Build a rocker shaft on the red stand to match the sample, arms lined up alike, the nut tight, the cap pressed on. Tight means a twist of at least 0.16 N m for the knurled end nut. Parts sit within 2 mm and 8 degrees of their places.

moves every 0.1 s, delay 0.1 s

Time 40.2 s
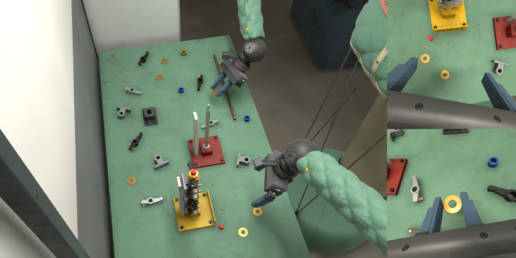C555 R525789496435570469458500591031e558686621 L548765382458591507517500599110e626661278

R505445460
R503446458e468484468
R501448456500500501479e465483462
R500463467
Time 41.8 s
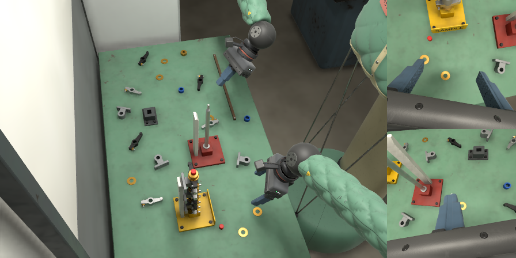C555 R525757481441576471456500590000e549670616 L549771382453588512525500597068e630667277

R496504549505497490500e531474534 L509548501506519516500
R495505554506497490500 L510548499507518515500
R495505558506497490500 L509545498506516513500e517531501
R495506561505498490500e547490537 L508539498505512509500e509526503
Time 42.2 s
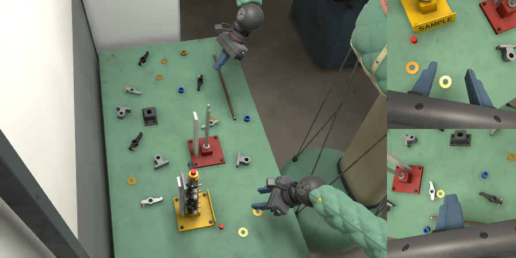C555 R524759499452584474453500588000e561662628 L552789382443576530546500589049e638677276

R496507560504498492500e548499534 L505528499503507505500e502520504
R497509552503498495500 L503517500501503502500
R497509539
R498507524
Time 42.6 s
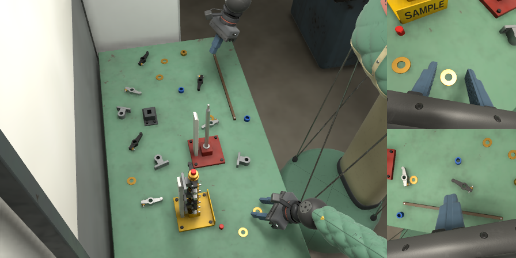C555 R522763523463590478450501587000e582660643 L554802381441570540556500583049e641685277

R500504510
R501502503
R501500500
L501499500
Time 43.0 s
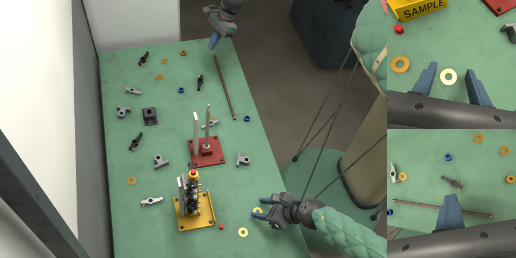C555 R521765530463590478450500587000e587660646 L554802381441570540556500583049e641686277

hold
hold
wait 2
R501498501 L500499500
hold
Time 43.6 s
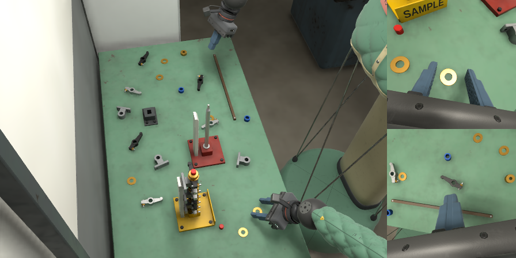C555 R521765530463590478450500587000e587660646 L554802382441570540556500583049e641686277

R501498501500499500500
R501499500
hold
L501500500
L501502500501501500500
